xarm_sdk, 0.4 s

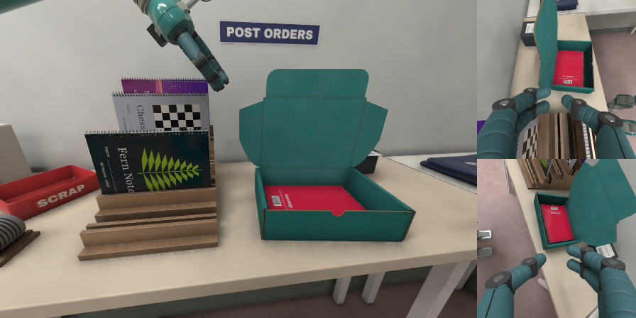R 404 -324 1052, 45 47 -76, 89 -16 43, 30, tips 0 -24 145, 12 23 146, -12 23 146. L 578 59 1065, 14 -60 -79, -99 -11 -10, 15, tips 0 16 143, 12 -16 145, -12 -17 145. Base. Camera 200 4 1053, 93 4 -36, 4 -100 0
right.set_servo_cartesian([404.2, -323.9, 1051.8, 150.4, -29.6, 95.4])
right.set_gripper_position(200)
right.move_thumb(0.0, -23.9, 145.3)
right.move_index(11.5, 22.8, 146.2)
right.move_middle(-11.5, 22.8, 146.2)
left.set_servo_cartesian([577.6, 58.7, 1065.5, -173.0, -37.5, -88.2])
left.set_gripper_position(103)
left.move_thumb(0.0, 15.7, 143.4)
left.move_index(11.5, -16.3, 145.1)
left.move_middle(-11.5, -17.2, 145.0)
base.move(0.0, 0.0, 0.0)

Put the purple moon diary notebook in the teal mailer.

right.set_servo_cartesian([403.9, -323.5, 1052.0, 150.4, -29.5, 95.4])
right.set_gripper_position(202)
right.move_thumb(0.0, -23.9, 145.4)
right.move_index(11.5, 23.2, 146.3)
right.move_middle(-11.5, 23.2, 146.3)
left.set_servo_cartesian([617.4, 142.3, 1104.0, -170.6, -40.0, -88.1])
left.set_gripper_position(178)
left.move_thumb(0.0, 22.3, 145.4)
left.move_index(11.5, -21.3, 146.6)
left.move_middle(-11.5, -21.1, 146.5)
